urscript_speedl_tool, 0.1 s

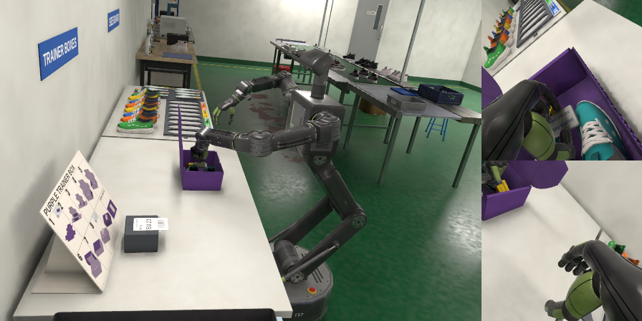R -16 673 2111, -3 100 -2, -92 -4 -39, 57, tips 15 11 124, 21 83 125, 4 83 125, -13 83 121, -28 86 109. L -97 787 1751, 1 100 0, 23 0 -97, 18, tips 17 -23 107, 17 -68 108, 7 -45 65, -10 -42 57, -22 -41 53. Base. Camera 839, 5 39 92, 99 -12 0

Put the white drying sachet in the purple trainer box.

speedl(in_tool([0.000, 0.000, 0.000, 0.00, 0.00, 0.00]), a=5) # right
rq_move(104) # right
set_thumb([0.000, 0.000, 0.000]) # right
set_index([0.000, 0.000, 0.000]) # right
set_middle([0.000, 0.000, 0.000]) # right
set_ring([0.000, 0.000, 0.000]) # right
set_little([0.000, 0.000, 0.000]) # right
speedl(in_tool([-0.001, -0.002, 0.019, 0.00, 0.00, 0.00]), a=5) # left
rq_move(248) # left
set_thumb([0.000, 0.000, 0.000]) # left
set_index([0.000, 0.000, 0.000]) # left
set_middle([0.000, 0.000, 0.000]) # left
set_ring([0.000, 0.000, 0.000]) # left
set_little([0.000, 0.000, 0.000]) # left
set_base([0.000, 0.000, 0.00])
